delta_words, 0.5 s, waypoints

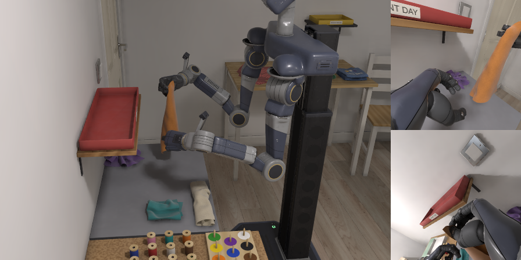R -110 602 1598, 9 3 -100, -100 0 -9, 0, tips 15 45 122, 23 54 125, 5 51 124, -10 43 56, -22 42 51. L -68 755 1416, 3 65 76, 96 20 -21, 38, tips 15 -21 125, 24 -73 126, 7 -73 126, -10 -40 66, -21 -39 60. Base. Camera 942, 0 44 90, 100 0 0

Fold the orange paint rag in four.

R right 0 tipaway 0t503518491i498488495m500491495r500500500l500500500 L left 4 down 50 away 15 tipaway 11 ccw 8 tipright 4 open 1t500499500i500501500m500500500r500500499l500500500 B500500500
